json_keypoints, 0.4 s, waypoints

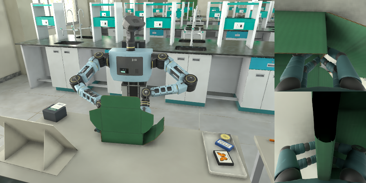R 491 -105 0, 0 -3 -100, 2 100 -3, 6, tips 19 -7 105, 19 15 109, -19 15 109, -19 -7 105. L 482 139 60, 63 -1 -78, 0 100 -1, 0, tips 17 9 132, 19 -7 131, -19 -5 130, -19 5 130. Base. Camera 1546 243 771, -91 -12 -40, -13 99 -1
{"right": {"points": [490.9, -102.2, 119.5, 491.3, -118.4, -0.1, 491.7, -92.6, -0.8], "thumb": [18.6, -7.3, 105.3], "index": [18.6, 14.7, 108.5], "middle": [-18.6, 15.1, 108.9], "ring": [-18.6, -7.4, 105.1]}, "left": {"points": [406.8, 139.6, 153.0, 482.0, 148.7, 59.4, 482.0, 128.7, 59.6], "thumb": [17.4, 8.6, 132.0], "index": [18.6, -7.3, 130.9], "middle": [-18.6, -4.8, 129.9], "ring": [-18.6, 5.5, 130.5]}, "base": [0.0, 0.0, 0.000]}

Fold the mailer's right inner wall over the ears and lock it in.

{"right": {"points": [491.3, -99.5, 105.4, 490.8, -115.9, -13.9, 491.1, -95.9, -15.0], "thumb": [18.6, -6.5, 104.8], "index": [18.6, 9.7, 105.5], "middle": [-18.6, 10.0, 105.9], "ring": [-18.6, -6.2, 104.7]}, "left": {"points": [409.6, 139.1, 148.2, 484.1, 204.0, 53.7, 484.3, 73.1, 54.7], "thumb": [19.0, 65.9, 131.4], "index": [18.6, -65.9, 131.5], "middle": [-18.6, -66.5, 131.6], "ring": [-18.6, 66.3, 131.6]}, "base": [-0.1, 0.0, 0.000]}
